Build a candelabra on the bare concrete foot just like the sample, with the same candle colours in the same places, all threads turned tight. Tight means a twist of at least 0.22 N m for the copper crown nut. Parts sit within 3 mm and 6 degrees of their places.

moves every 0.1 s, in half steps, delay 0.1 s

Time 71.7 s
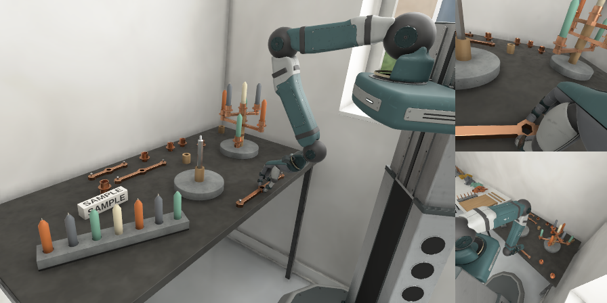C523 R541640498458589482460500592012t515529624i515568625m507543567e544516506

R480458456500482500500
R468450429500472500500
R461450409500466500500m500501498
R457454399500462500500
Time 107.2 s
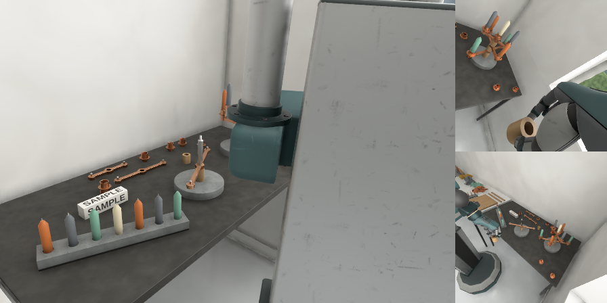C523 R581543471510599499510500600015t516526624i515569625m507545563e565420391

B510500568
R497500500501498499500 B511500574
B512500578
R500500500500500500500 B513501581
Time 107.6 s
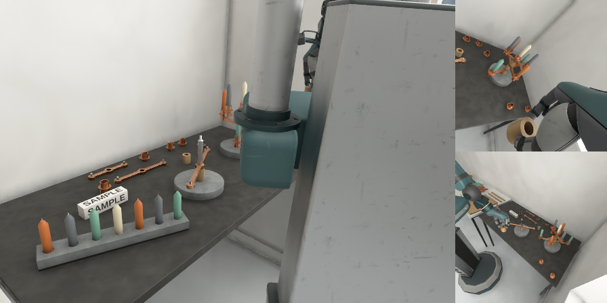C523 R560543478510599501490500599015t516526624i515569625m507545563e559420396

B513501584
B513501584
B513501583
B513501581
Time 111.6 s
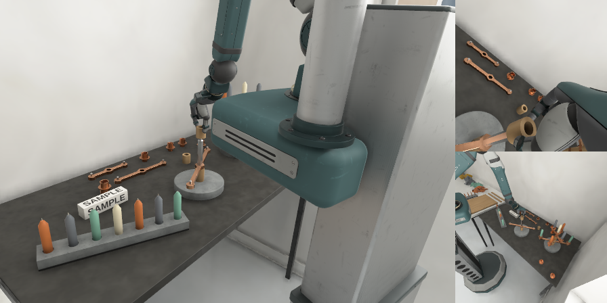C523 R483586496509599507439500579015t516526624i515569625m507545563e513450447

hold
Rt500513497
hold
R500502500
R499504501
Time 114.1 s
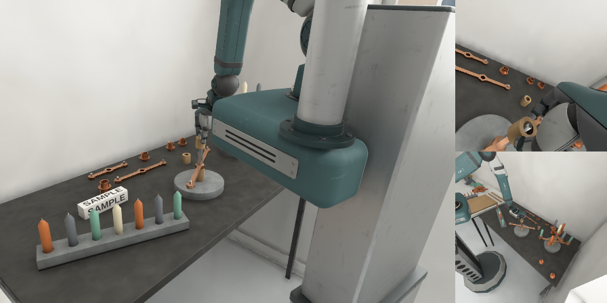C523 R483595496494600497462500592016t516526624i516569625m507545563e511458452

R503508500497516511500
R503508500497518511500
R503506500497518511500
R504506499497516511500
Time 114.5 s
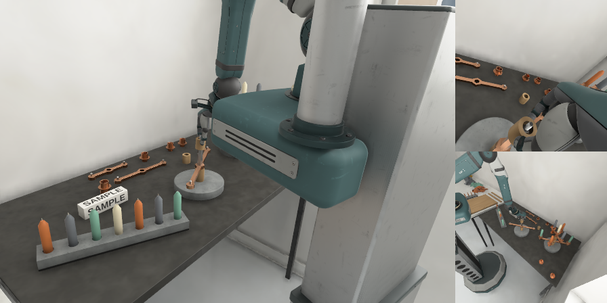C523 R483596496485599496473500596016t516526624i516569625m507545563e511459453

R506508500498516513500
R504508499498516513500
R504508499498516513500
R504508499498516513500
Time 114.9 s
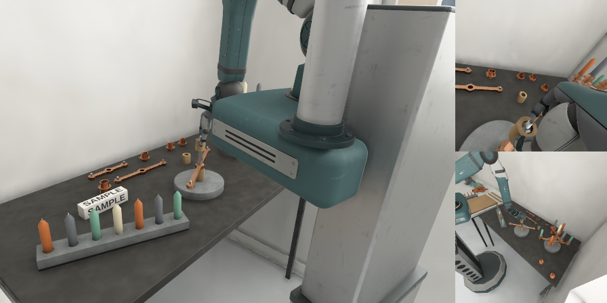C523 R484597496476597497485500599016t517526624i516569625m507545563e512461455

R504508499498516513500
R504508499498516513500
R504508499501514513500
R504508499501514513500
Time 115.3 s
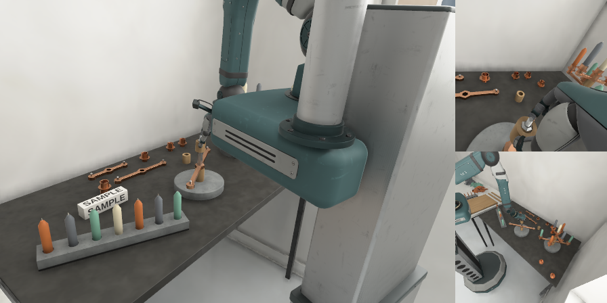C523 R484599496467594498496500600016t517526624i516569625m507545563e512463456

R504508499499514514500
R504510499501514516500
R504518499501512513500
R504526499501510510500
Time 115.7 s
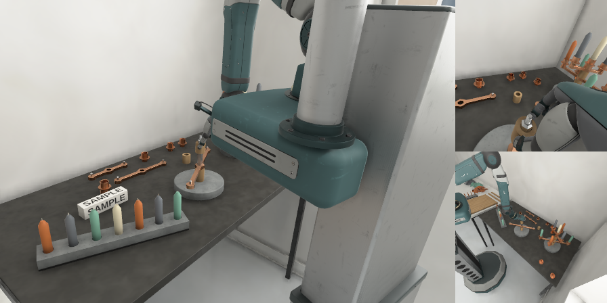C523 R484600496458591503506500600016t517526624i516569625m507545563e511466458

R503540500
R501548499500502503500
R501546499
R503534500
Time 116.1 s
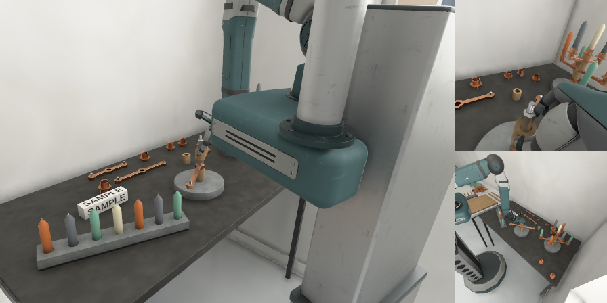C523 R484607496453588505511500599016t517526624i516569625m507545563e510474461

R503518500
hold
R501502499
hold
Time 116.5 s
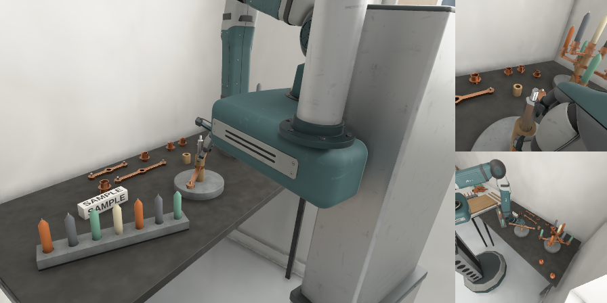C523 R484612496453588505511500599016t517526624i516569625m507545563e509479462

R500500500500500500500
hold
Rt498513497
hold
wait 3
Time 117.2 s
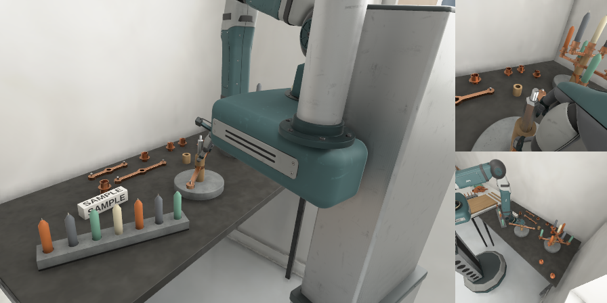C523 R484612496453588505512500599016t516526624i516568625m507545563e509479462

hold
Ri501488497
Rt499506499i500494499
Rt500499500i500501500
Rt500498500i500502500
Rt500496500i500504500
Rt499492500i500508500m500499503
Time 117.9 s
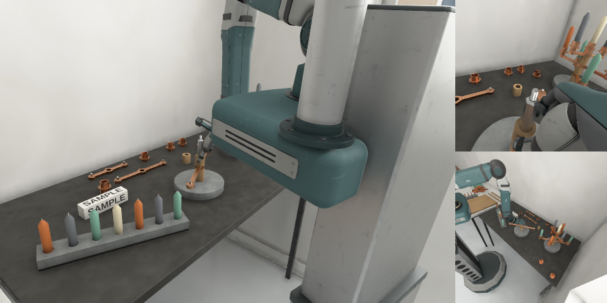C523 R484612496453588505512500599018t516524624i515570625m507545563e509479462

Rm500499507
Ri500504500m500498507
Rm500500506
Rm499500505
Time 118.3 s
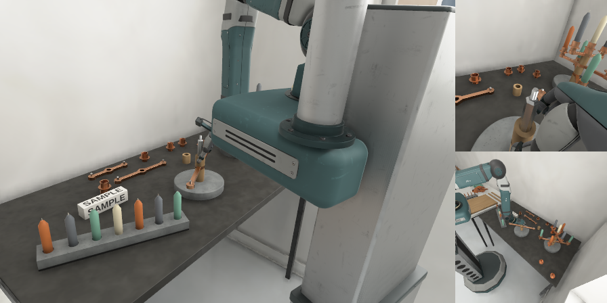C523 R484612496453588505511500599029t515517624i515577625m507543569e509479462

hold
hold
R521474497500504500500
R539444495501506499500
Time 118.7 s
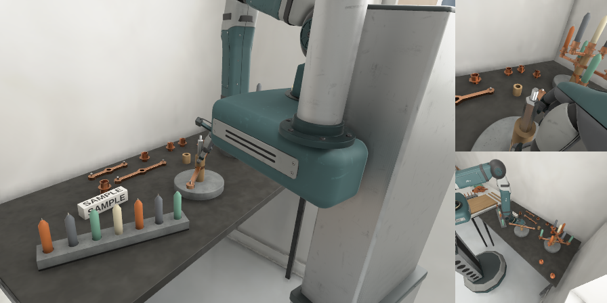C523 R484612496453588505511500599029t515516624i515577625m506543574e509479462

R527420500500500494500
R498416504499488487500t500503500i500497500
R473428508497478481500t500505499
R461446508497472479500t500503500
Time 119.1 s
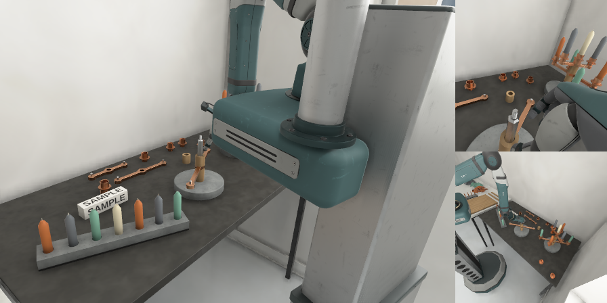C523 R489598496457590505510499599029t515516624i515577625m506543574e514464458

R460464506500470479500t500505500i500496500
R463476501503468479500t500499500i500501500
R463486498503468479500i499500500
R466492495504468480500i500501500
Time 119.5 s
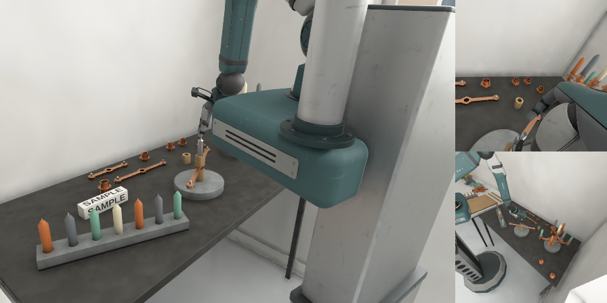C523 R482589497472596497489500599022t516521624i516573625m506543574e513455451

R468496494505468482500t500499500
R468498494505468482500
R468498494505468482500
R468498497507468483500
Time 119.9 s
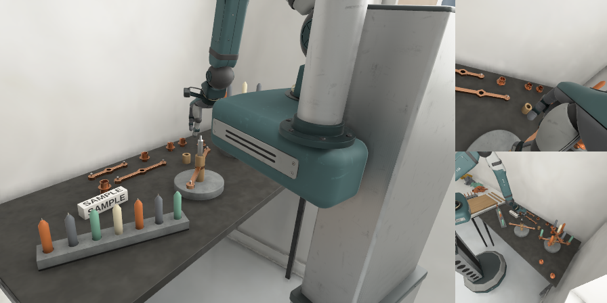C523 R476588496487599496466500594025t515519624i516575625m506543574e510453448

R465500500508468485500
R462500502511468485500
R460500504511468485500
R459500508511468485500
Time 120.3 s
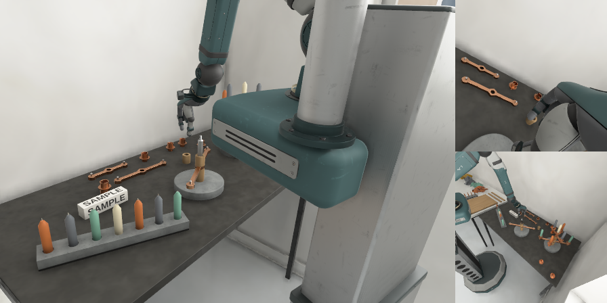C523 R469588496499600500445500584025t515519624i516575625m506543574e506454447

R457500512512468486500
R454500515513468488500
R451500517515468487500
R446500521515468487500
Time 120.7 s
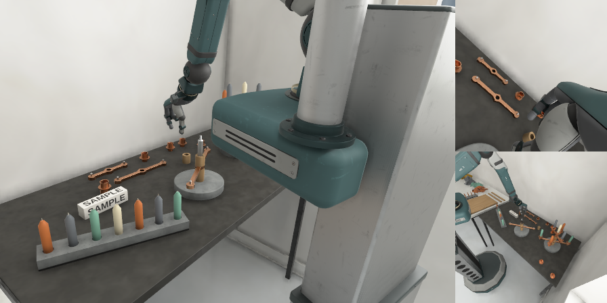C523 R462588498508599508429500571025t515519624i516575625m506543574e502456446

R443500527516468488500
R439502531518470490500
R436508531519470491500
R436516531520470493500
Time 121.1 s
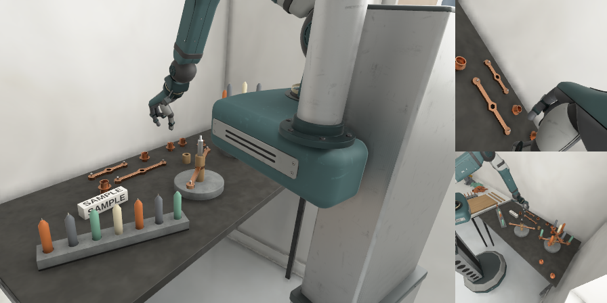C523 R449588505514596524413500550025t515519624i516575625m506543574e497461446

R435534532522470491500
R439554531523472493500
R449578524520478495500
R460596515516482497500
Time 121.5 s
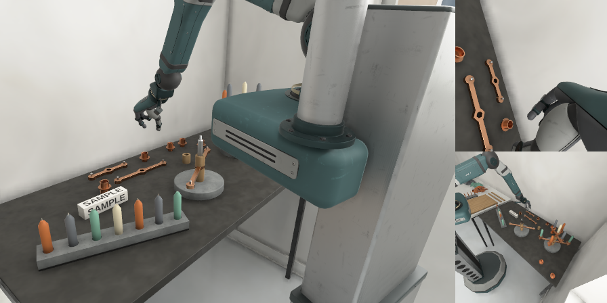C523 R436595513514590541405501531025t515519624i516575625m506543574e491474448

R471608507511486498500
R479610503510490499500
R483602502508492500500
R486592502508494500500
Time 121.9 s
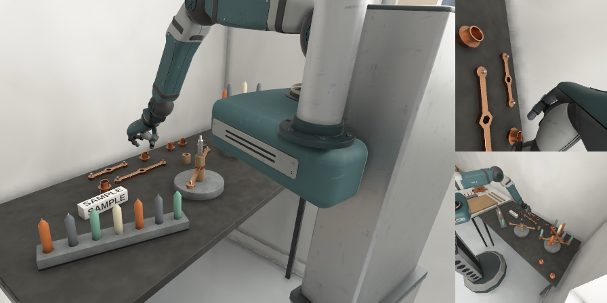C523 R429616516511586550402501520025t515519624i516575625m506543574e486496450

R487576501507494502500
R492560500506496500500
R496534498
R499512499
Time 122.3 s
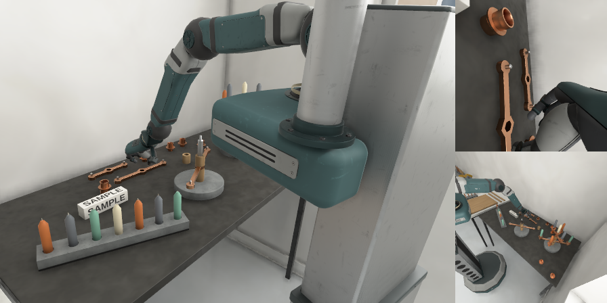C523 R426632516509583555401500516025t515519624i516575625m506543574e486514449

hold
R499500499
R500502500
R500516500
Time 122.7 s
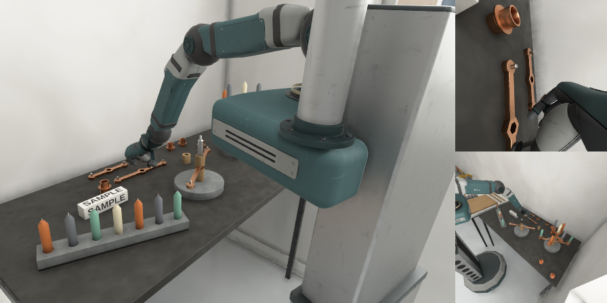C523 R426634516509583555401500516025t515519624i516575625m506543574e486516449

R503530500503498500500
R503532500
R501526499
hold
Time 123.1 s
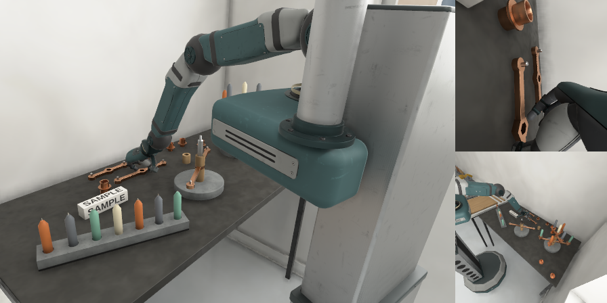C523 R426639517509582556401500515025t515519624i516575625m506543574e487522448

R500504500
hold
hold
R500502497501498499500
R500502494503498500500t500505500i500496500
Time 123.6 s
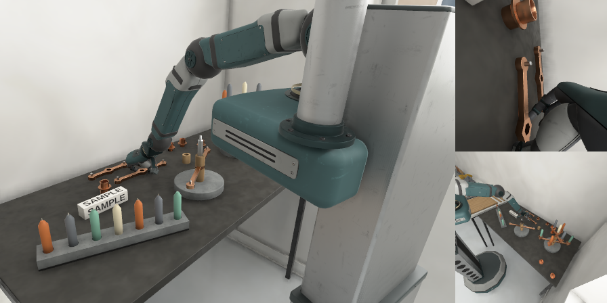C523 R426640516509582556401500515025t515519624i516575625m506543574e487524448

R500502497503498500500
hold
R500500500t500504500i500496500
hold
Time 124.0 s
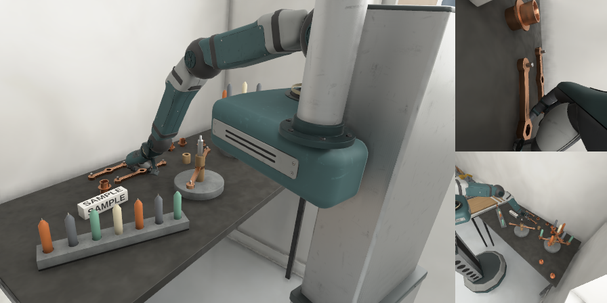C523 R426640516508581558401500514019t515523624i516572625m506543574e487524448

Rt500503500i500496500
Rt500503500i500501500
Rt500503500
Rt500504500
Rt500504500
Rt500499500i500499500
Rt500506498i500492498m500500499
Rt501513496i501485497m501500497
Rt502516495i502484496
Rt501509498i501491498m500500497
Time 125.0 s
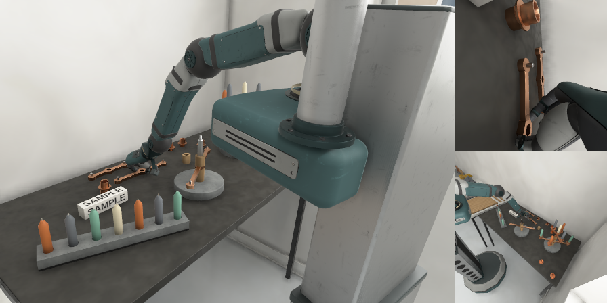C523 R426641516508581558401500514012t515529624i515569625m506543573e487524448

Rt501507499i501494499m500500497
Rm500500497
Rm500500497
Rm500500497
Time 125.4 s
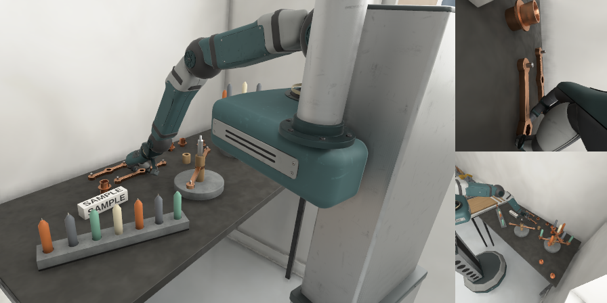C523 R426640516508581558401500514013t515529624i516570625m507543568e487524448

R501498501
R503482506493506501500m500500497
R502464511486512502500
R502460520480520505500t500508498i501492498m500501498
R507472520476524506500t500506498i500494499
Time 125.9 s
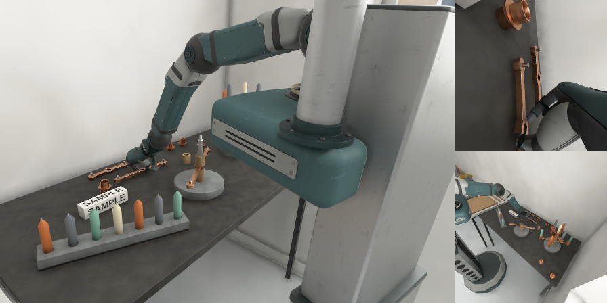C523 R427637517510584554402500518008t516532624i516566625m506543564e487520449

R507480523476526506500t500506499i500494499m500501499
R506480522477526507500t499498502i499502502m500499511
R504488513486518505500t499497502i499501502
Rt499499502i499500502
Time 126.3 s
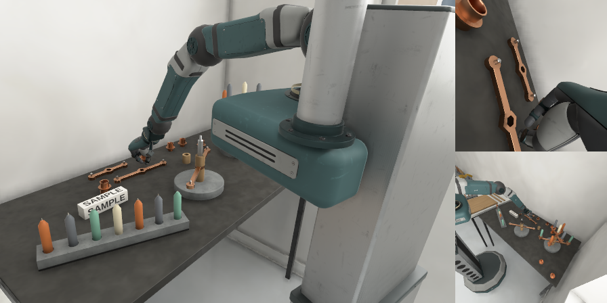C523 R428632521514592536406500535000t516538623i516560624m507544565e488516451

R501500501t500503500i500496500
R500500500500500500500t500504500i501494500
Rt500505500i501494500
Ri501495500
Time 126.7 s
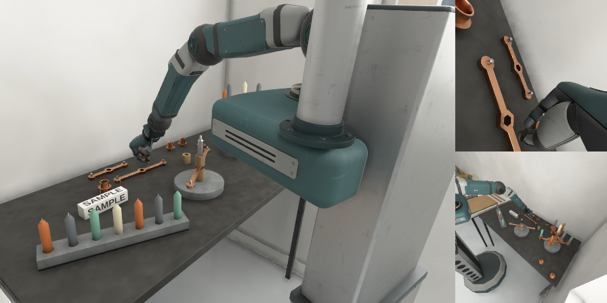C523 R428632521514593533408500538000t515538624i516559626m506543574e488516451

Rt500496500i500501500
Rt500480500i499517500
Rt500479500i499519500
hold
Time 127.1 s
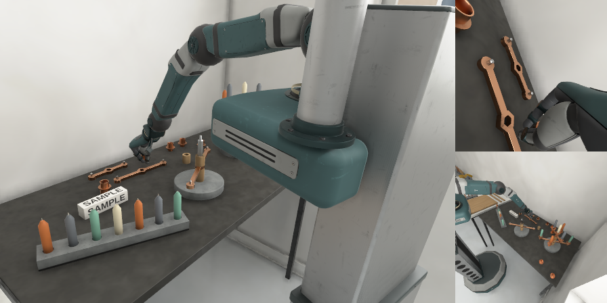C523 R428632521514593533408500538001t515535625i516559626m506543575e488516451

hold
hold
hold
hold
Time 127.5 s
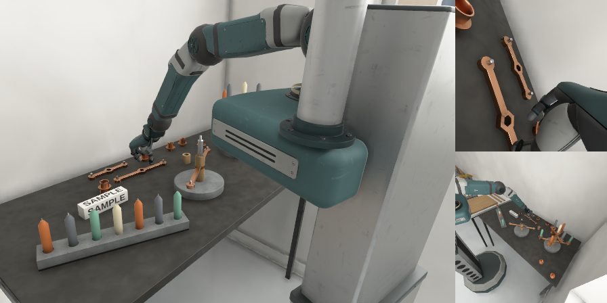C523 R428632521514593533408500538024t515520624i515574626m506543575e488516451

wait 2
R499502496506494497500
R496504490510486496500
R494504487514482495500
R495506486517480495500
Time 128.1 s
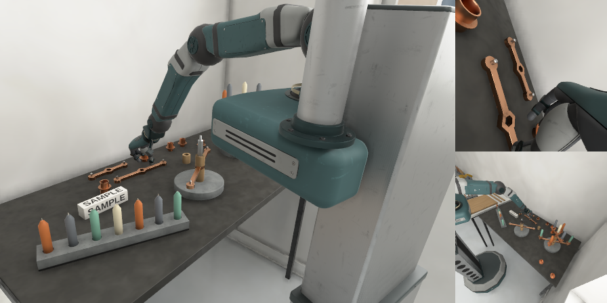C523 R428632520514592537406500534025t515519624i515574626m506543575e488516451

R494506487517482495500
R496506487516484497500
R496504490513488496500
R498504491510490499500
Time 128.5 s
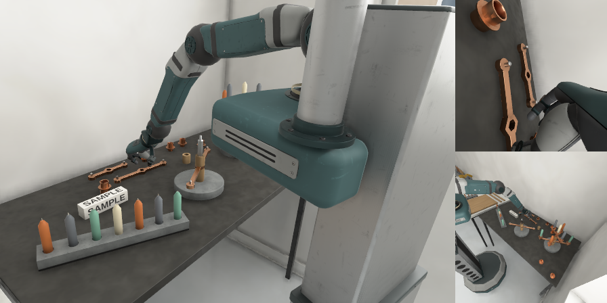C523 R426633518511586550402500522025t515519624i515574626m506543575e487516450

R497502494506494500500
hold
hold
R500500500500500500500
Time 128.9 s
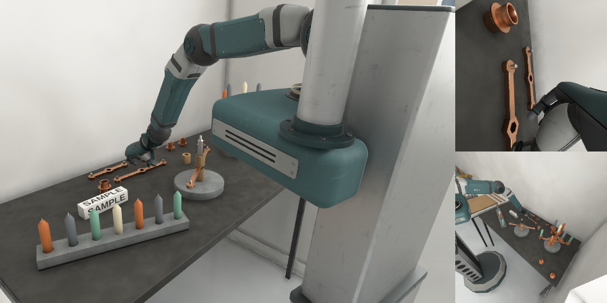C523 R426634517509583555401500517025t515519624i515574626m506543575e486516449

R500502500
R500516500
R500530500497502500500
R500532500
R500524500500500500500
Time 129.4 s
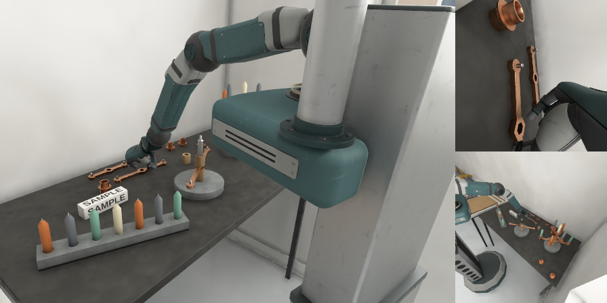C523 R426638517510584553402500518025t515519624i515574626m506543575e486520449

R500514500
hold
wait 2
R500500497
R500502497503498500500t500506500i500494500
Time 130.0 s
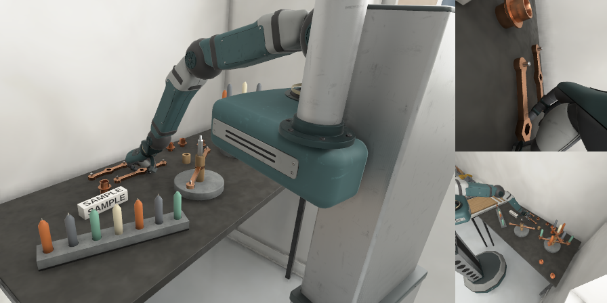C523 R426640517510584554402500517025t515519624i515574626m506543575e487524448

hold
Rt500506500i500493500
Rt500505500i500493500
Rt500504500i500498499
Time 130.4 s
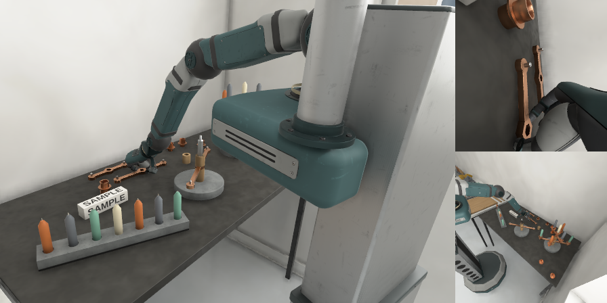C523 R426640517509583555401500517017t515525624i515570626m506543575e487524448

Rt500504500
Rt500506498i501490497m500500499
Rt501513496i502482495m500500497
Rt502518494i503476493
